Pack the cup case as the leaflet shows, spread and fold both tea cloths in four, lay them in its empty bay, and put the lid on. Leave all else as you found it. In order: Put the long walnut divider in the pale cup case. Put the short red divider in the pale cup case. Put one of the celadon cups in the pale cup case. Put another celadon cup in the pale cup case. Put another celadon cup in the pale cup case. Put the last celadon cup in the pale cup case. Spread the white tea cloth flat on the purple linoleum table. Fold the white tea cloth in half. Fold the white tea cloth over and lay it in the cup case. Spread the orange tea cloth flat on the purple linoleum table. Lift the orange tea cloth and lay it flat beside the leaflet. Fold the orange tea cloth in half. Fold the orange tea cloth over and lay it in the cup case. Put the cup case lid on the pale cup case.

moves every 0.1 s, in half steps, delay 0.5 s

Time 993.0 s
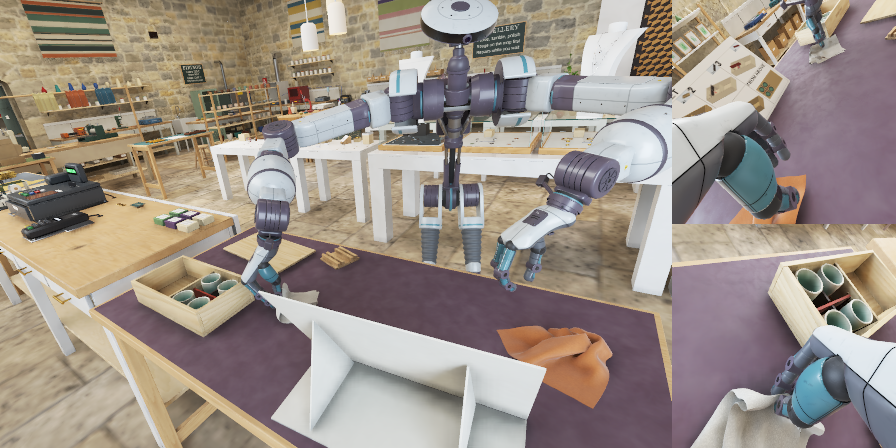C523 R441639451534594497406534509000t521546653i533563655m505561655e445545561 L589612413500600500596501528040t521472653i530412655m506412654e715534466

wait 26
R508464500501500510500
R516426498501500520500e496468499
R522402496501500525500e495460497
R521406501503500526500e498464494
R516408504503500526500e499468496
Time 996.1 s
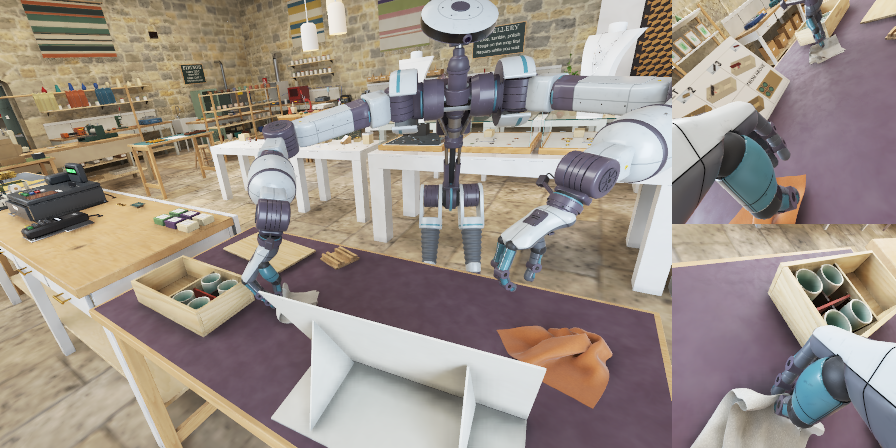C523 R441639451534594497406534509000t521546653i533563655m505561655e445545561 L589612413500600500596501528040t521472653i530412655m506412654e715534466

R506406507503498526500e498466501
R495408514503490518500e491468521
R487406520500480508500e486468539
R476408527501474502500e481468559
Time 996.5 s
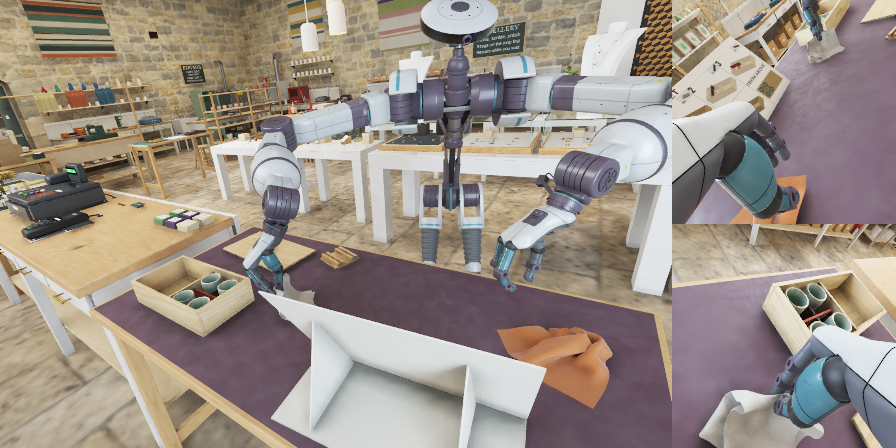C523 R443627451524597497403524509000t521546653i533563655m505561655e444540561 L589612413500600500596500528040t521472653i530412655m506412654e715534466

R468414534500472500500e482472563
R457426541500472500500
R449436547499472502500
R439458556499472502500
